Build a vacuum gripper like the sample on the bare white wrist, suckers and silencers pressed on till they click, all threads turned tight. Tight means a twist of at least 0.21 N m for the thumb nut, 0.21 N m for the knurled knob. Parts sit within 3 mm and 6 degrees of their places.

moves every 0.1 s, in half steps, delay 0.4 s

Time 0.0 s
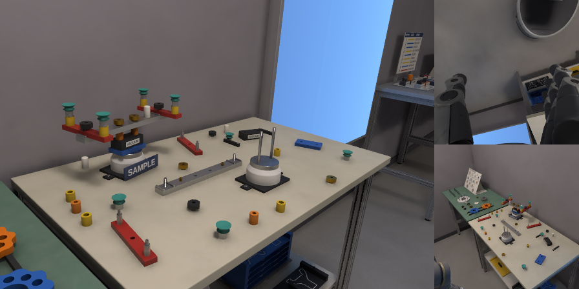C520 R728553456500600500407500463152t500408676i530590678m500590678r470590678e705463362

hold
R500490500
R500474500
R500460500
R500452500
R500456500
R500466500
R498480501
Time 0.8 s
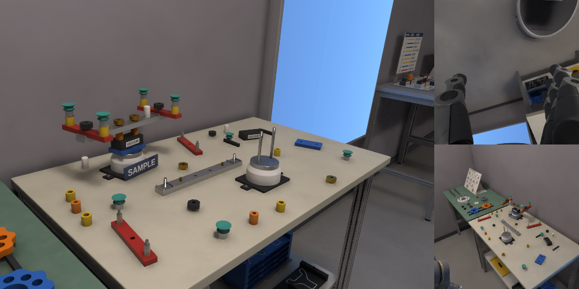C520 R728547456500600500407500463152t500408676i530590678m500590678r470590678e703462362

hold
R500500500
hold
hold
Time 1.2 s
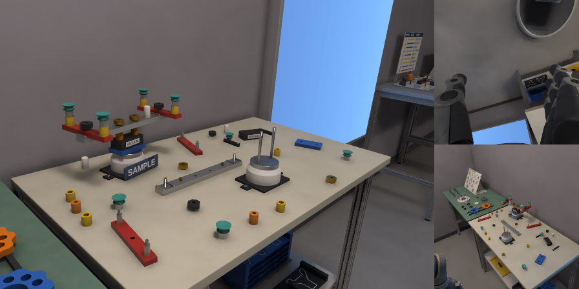C520 R728540456500600500407500463152t500408676i530590678m500590678r470590678e702461361

B500500503
B500500510
B500500521
R497500499 B500500532
B500500542
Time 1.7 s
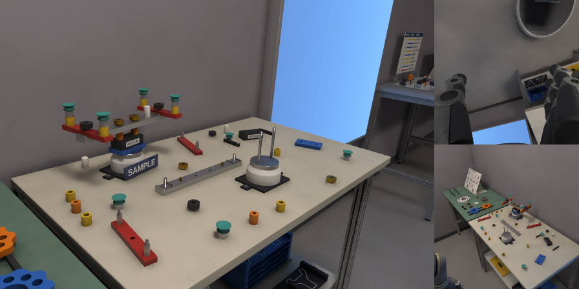C520 R728540456500600500407500463152t500408676i530590678m500590678r470590678e702461361

B500500550
R498500501 B500500557
B500500564
B500500570
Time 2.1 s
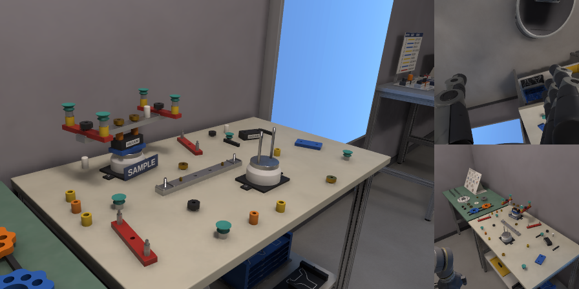C520 R716540460500600500411500454152t500408676i530590678m500590678r470590678e698461363

B500500575
R497500499 B500500577
B500500579
B500500579
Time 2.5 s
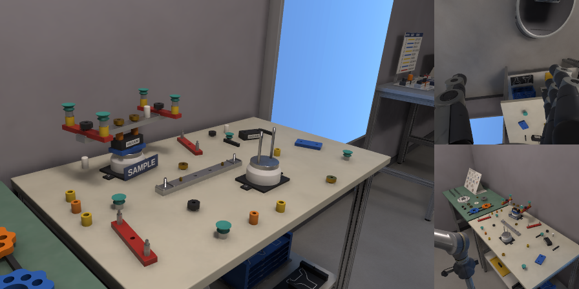C520 R686540466500600500423500436152t500408676i530590678m500590678r470590678e692461367

B500500577
B500500574
B500500570
B500500565
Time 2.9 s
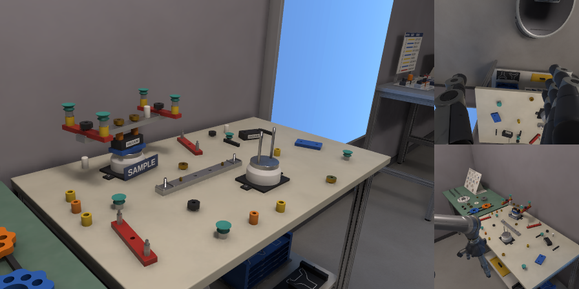C520 R656540464500600500439500421152t500408676i530590678m500590678r470590678e682461369

B500500558
R503498501 B500500551
B500500542
B500500532
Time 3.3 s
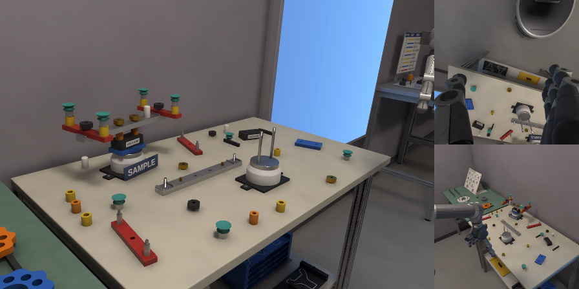C520 R628540457500600500457500410152t500408676i530590678m500590678r470590678e673461370

B500500522
R501500502 B500500511
R503500501 B502500501
B510500492
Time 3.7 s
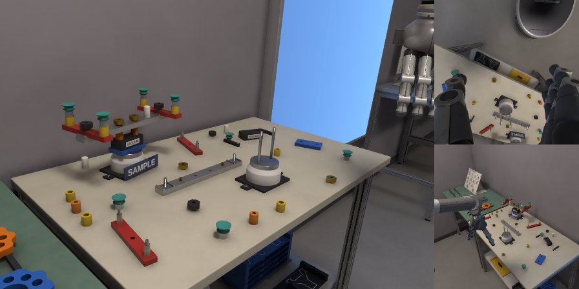C520 R612540449500600500469500405152t500408676i530590678m500590678r470590678e668461369

B520500484
R494502502 B530499476
R499502503 B539499469
B548498464
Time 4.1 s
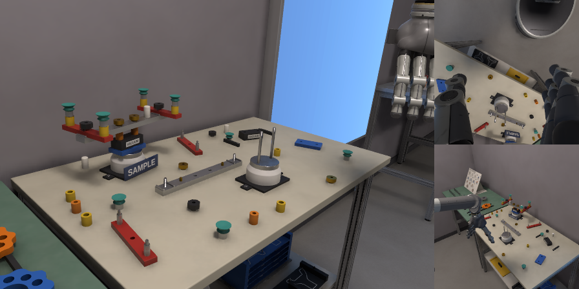C520 R609539450500600500470500405152t500408676i530590678m500590678r470590678e666461369

B555498458
B560498455
B564497452
B566497449
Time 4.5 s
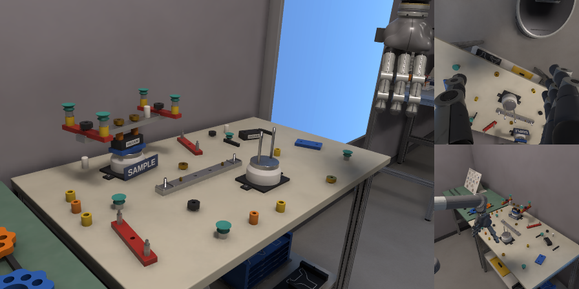C520 R605540460500600500462500408152t500408676i530590678m500590678r470590678e654461375

B567497450
B566497451
B562497453
B557497457
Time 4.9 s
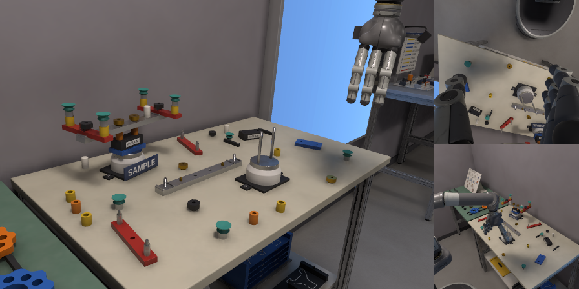C520 R599540479500600500449500414152t500408676i530590678m500590678r470590678e635461388

B551498462
B544498468
B535499474
B525499482
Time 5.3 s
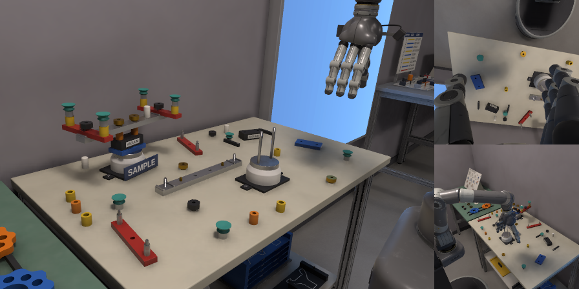C520 R596540499500600500437500423152t500408676i530590678m500590678r470590678e619461403

R499498498 B515499489
hold
hold
hold
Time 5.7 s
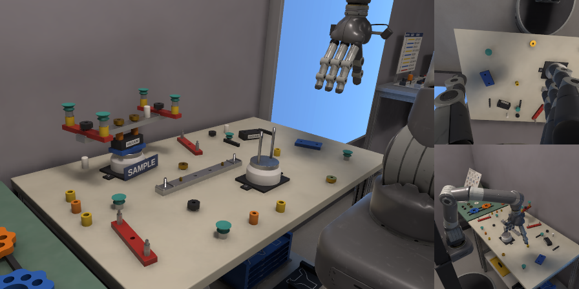C520 R595540511500600500430500429152t500408676i530590678m500590678r470590678e610461413

hold
hold
hold
R499514510500524500500t500505500i500494500m500494500r500494500 B500500500
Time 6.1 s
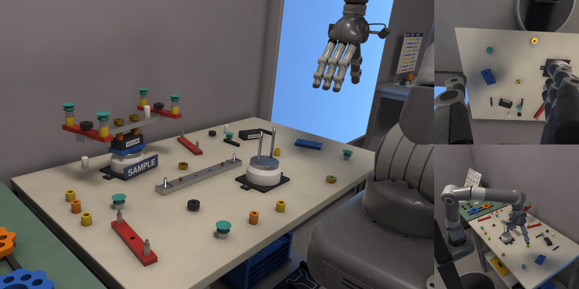C520 R595540512500600500430500429152t500408676i530590678m500590678r470590678e609461414

R496530524500550500500t500512500i500488500m500488500r500488500
R497538533500560500500i500489500m500489500r500489500
R496538531500562500500t500510499i500490499m500490499r500490499
R498536530500564500500t500508499i500489499m500489499r500489499
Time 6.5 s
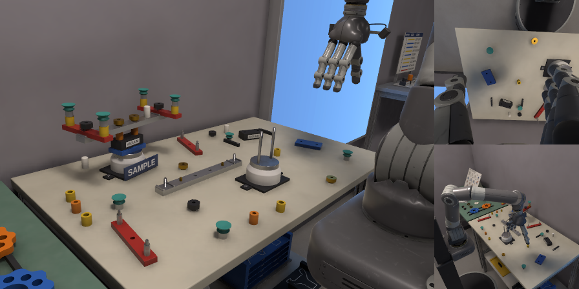C520 R595541512500600500425500434152t500409676i530589678m500589678r470589678e609462415

R498538530500564500500t500507500i500489500m500489500r500489500
R496538531503564501500t500506500i500488500m500488500r500488500
R496538531503564501500t500507500i500487500m500487500r500487500e505516530
R496538531502564499500t500508500i500488500m500488500r500488500e504518533
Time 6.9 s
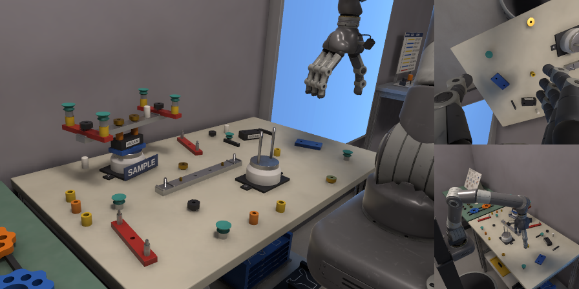C520 R594549519500600499403500476128t500422676i530574678m500574678r470574678e611465424

R497538533500564500500t500508499i500488500m500488500r500488500
R496538531501564502500t500509499i500488500m500488500r500488500
R495538529503564501500t500510500i500489500m500489500r500489500
R498538530503564501500t500511500i500495500m500495500r500495500
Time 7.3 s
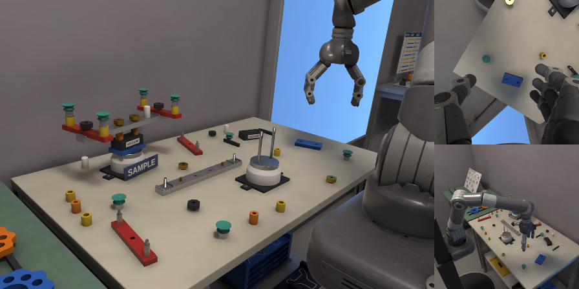C520 R593559527500600499405500532103t500431676i530557678m500557678r470557678e611469431

R496538531503564501500t500511500i500496500m500496500r500496500
R496538531502564499500t500511500
R495538529500564500500t500510500e495522532
R496538531503564501500t500503500i500497500m500497500r500497500e496524531
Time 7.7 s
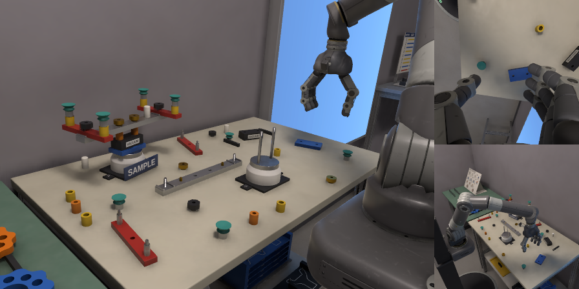C520 R593567533499600500427499569084t500439676i530547678m500547678r470547678e610473439

R499538532503564501500t500510499i500493499m500493499r500493499
R495538529502564499500t500502500i500499500m500499500r500499500
R493538530502564499500t500510499i500497500m500497500r500497500
R497538528503564501500t500499500i500503500m500503500r500503500
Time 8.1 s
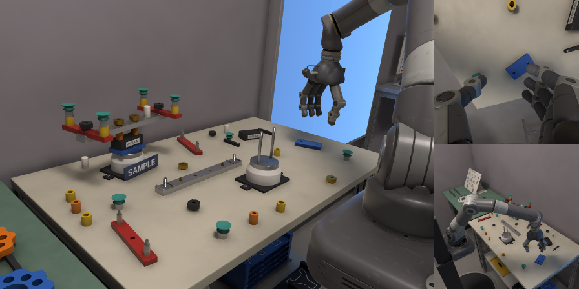C520 R592576541500600501475499597071t500450676i530544678m500544678r470544678e608478446

R497538525503560501500t500499500i500503500m500503500r500503500
R498536516500542500500
R498530508500524500500
R501516502
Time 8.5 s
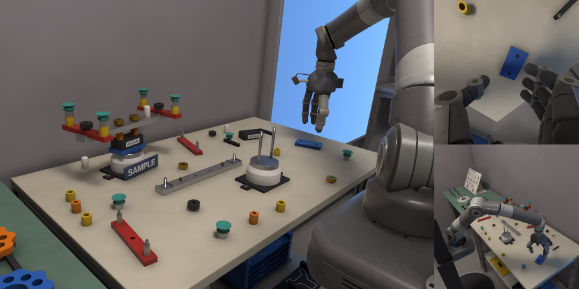C520 R591584547500600501519499598062t500456675i530542678m500542678r470542678e604484453

hold
hold
hold
R493512504
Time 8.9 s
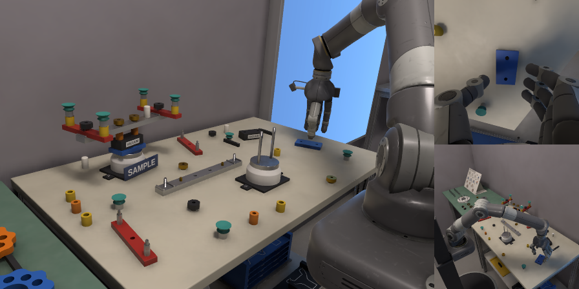C520 R591590549501600501540499592067t500454676i530544678m500544678r470544678e602487457

R488526508
R490540507e504516514
R495542503e506516513
R499534498e504512509
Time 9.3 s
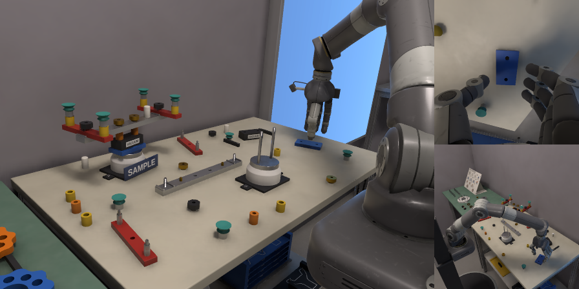C520 R590591549500600501539499592067t500454676i530544678m500544678r470544678e602487457

R498522501
R500510500
R500506500
hold
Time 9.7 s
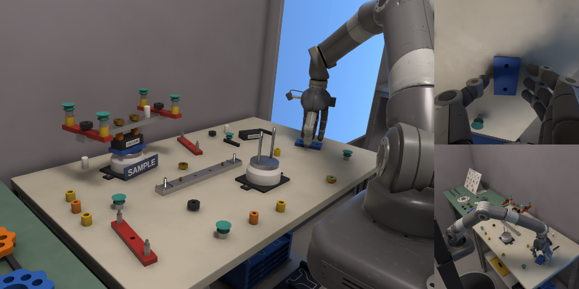C520 R589600550501600501539499592068t500454676i530544678m500544678r470544678e603491460

hold
Rt500508500i500492500m500492500r500492500
Rt500512500i500488500m500488500r500488500
hold
Rt500503500i500500501m500500501r500500501
Rt500509498i500497499m500497499r500497499
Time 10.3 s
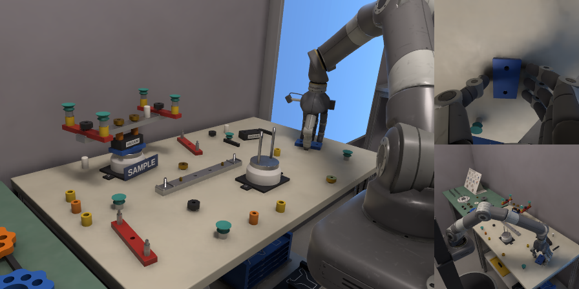C520 R589600550500600501539499592064t500455676i530542678m500542678r470542678e603491461

Rt500517496i500493498m500493498r500493498
Rt500524493i500488497m500488497r500488497
hold
Rt500523494i500487498m500487498r500488498
Rr500488498
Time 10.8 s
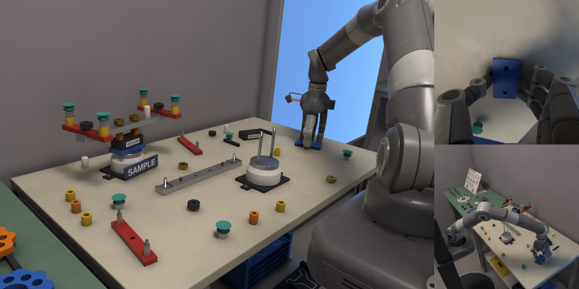C520 R589600550500600501539499592050t500462675i530535678m500535678r470535678e603491461

R500494500
R498476497502496499500
R491454487502488499500
R479440468500480500500
R466440448500474500500
R457442433500468500500
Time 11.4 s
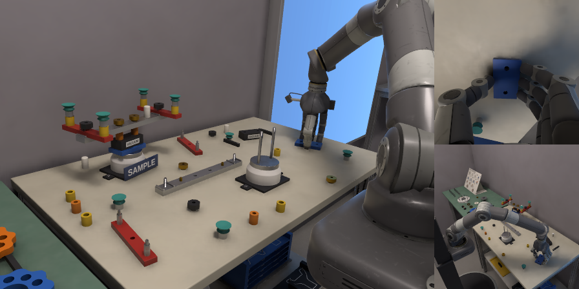C520 R589600550500600501539499592046t500464675i530533678m500533678r470533678e603490459

R450444423498466501500
R449448421497466499500e493450438
R449450421497466499500
R448450419497466499500
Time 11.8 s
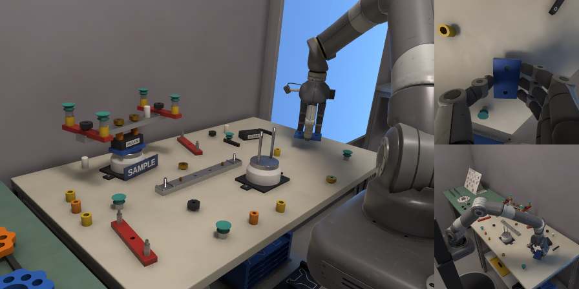C520 R583587542500600502523498597046t500464675i530533678m500533678r470533678e601479449

R447450418498468501500
R445450419498468501500
R448450419497466499500
R448450419497466499500
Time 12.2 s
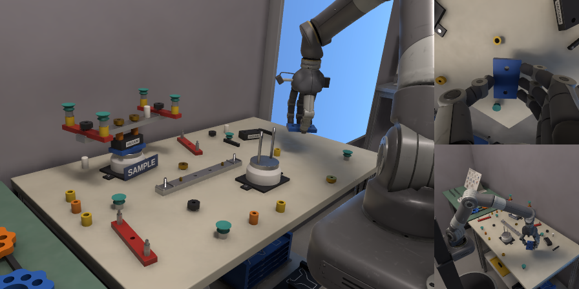C520 R570575522500600502494498600046t500464675i530533678m500533678r470533678e598468434

R446450420497466499500
R448448419497466499500
R446452420498466501500
R446456420497468502500
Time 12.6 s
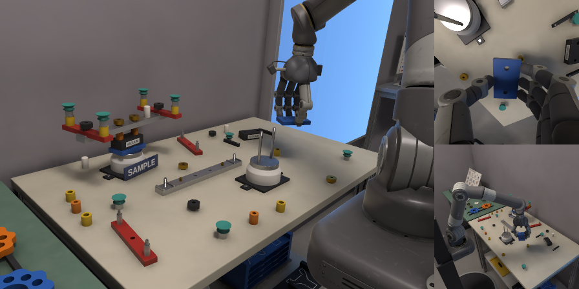C520 R559564505500600502468498595046t500464675i530533678m500533678r470533678e593460417

R450468425496470500500
R454484432497472499500
R463504446498478501500
R476524463498482501500
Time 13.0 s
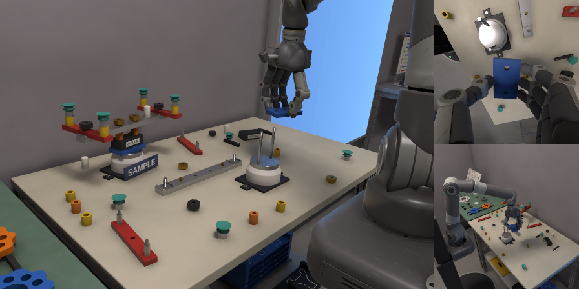C520 R547554487499600502445498584046t500464675i530533678m500533678r470533678e586456399

R488536482497486499500
R496536493498492501500
R499524498500496500500
R500508500500498500500
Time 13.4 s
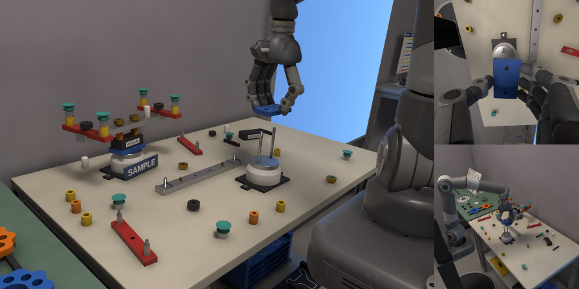C520 R539553475499600501433498574046t500464675i530533678m500533678r470533678e583455391

hold
hold
hold
R502502499
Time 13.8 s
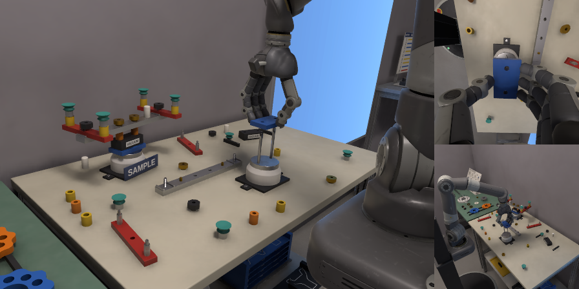C520 R538560474500600501428499569046t500464675i530533678m500533678r470533678e583455393

R502506499
R500510500
R500510500
R500510500
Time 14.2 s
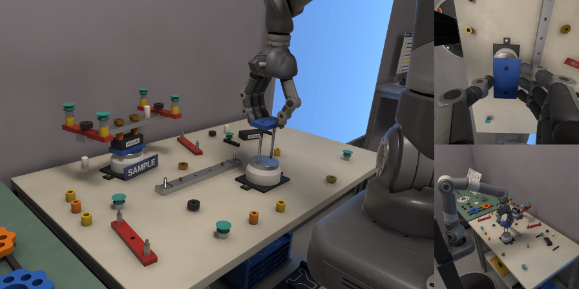C520 R538560474499600500428499569046t500464675i530533678m500533678r470533678e583455393

R500510500
R500510500
R502508499
hold
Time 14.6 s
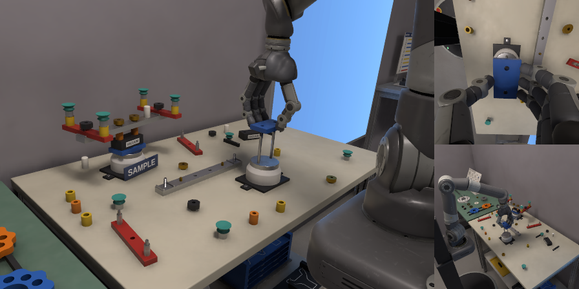C520 R538563474499600500428499569046t500464675i530533678m500533678r470533678e584455394

R500500500
hold
hold
R500514500
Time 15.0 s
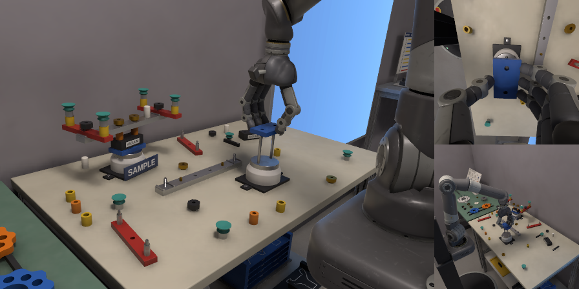C520 R539564474499600500428499570046t500464675i530533678m500533678r470533678e584455395

R500528500
R500534500
R500534500
R501534497
R500534500
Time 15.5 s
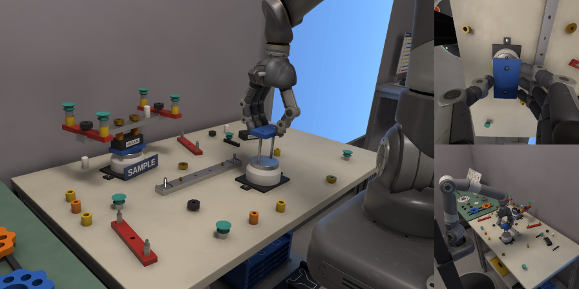C520 R538568474499600500428499569046t500464675i530533678m500533678r470533678e584456397

R500534500e512504526
R502534499
R503532501
R500530500501500502500
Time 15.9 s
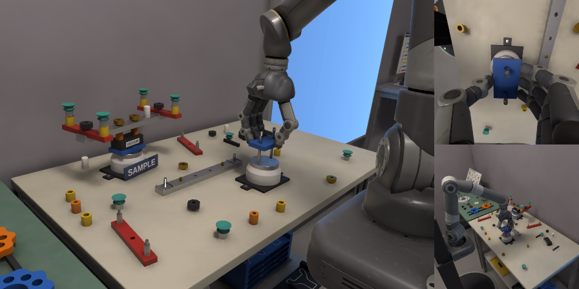C520 R538577474499600500428499569046t500464675i530533678m500533678r470533678e585456402

R499522498
R499512498
R500504500500500500500
hold
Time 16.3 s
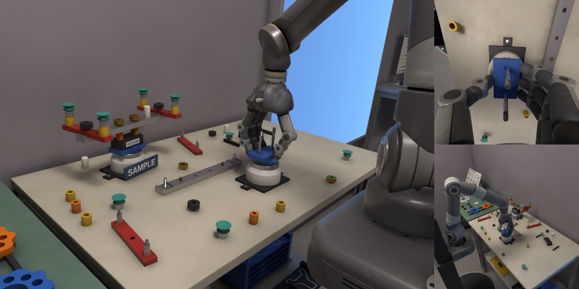C520 R539583474499600500428499570046t500464675i530533678m500533678r470533678e587457408

hold
hold
Rt500517496i500491498m500491498r500491498
Rt500506499i500497500m500497500r500497500
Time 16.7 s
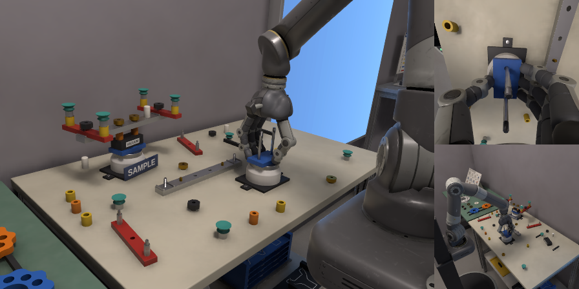C520 R539585474499600500428499570046t500464675i530533678m500533678r470533678e587458410

R500500500498500501500t500499500i500501500m500501500r500501500
Rt500498500i500502500m500502500r500502500
Rt500497500i500503500m500503500r500503500
Rt500496500i500504500m500504500r500504500
Rt500493500i500507500m500507500r500507500
R500496500t500495500
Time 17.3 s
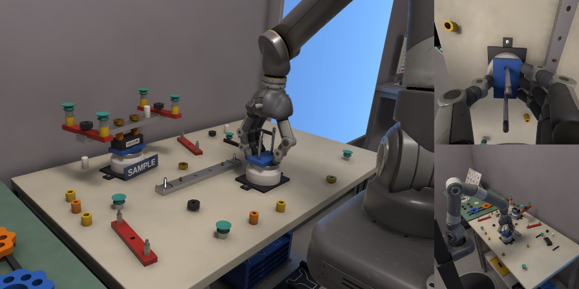C520 R539585474498600500428499570049t500462676i530535678m500535678r470535678e588458410

R500480500r500504500
R500462500502500499500
R500442500
R500428500
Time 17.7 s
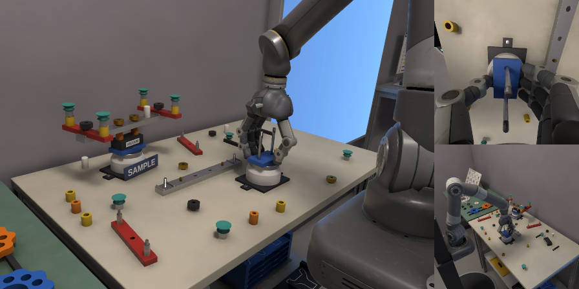C520 R539585474498600500428499570058t500458676i530539678m500539678r470539678e588458410

R501420509500504500500
R503422519500508500500
R502436537498508501500
R501454557497506499500
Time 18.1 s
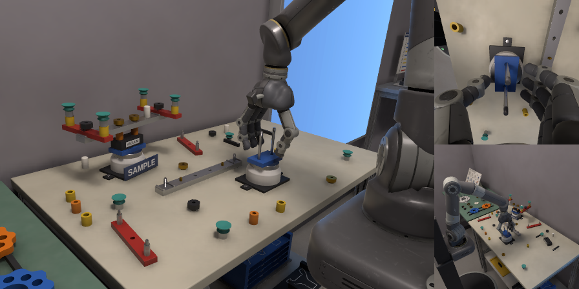C520 R538575474499600501428499570063t500456675i530542678m500542678r470542678e585456400

R502476577499508498500
R499492591500508500500
R498508596500508500500
R500520600502510499500e522536605
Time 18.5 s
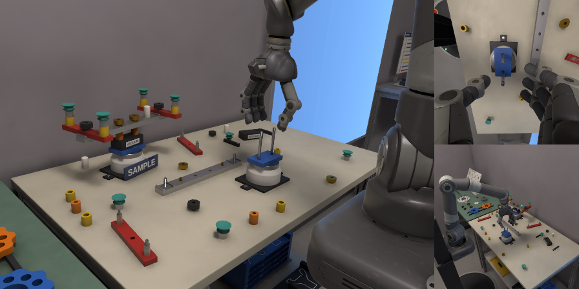C520 R539558481498600501432498573063t500456675i530542678m500542678r470542678e585456400

R500528600503510501500
R499532598503510501500
R498536596503510501500
R500538595503508501500
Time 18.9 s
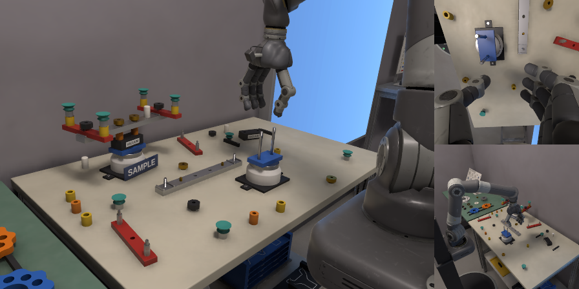C520 R539558500499600500436499577063t500456675i530542678m500542678r470542678e590462422

R500538595503508501500
R500540595503510501500
R498540596504510502500
R500540595506508501500
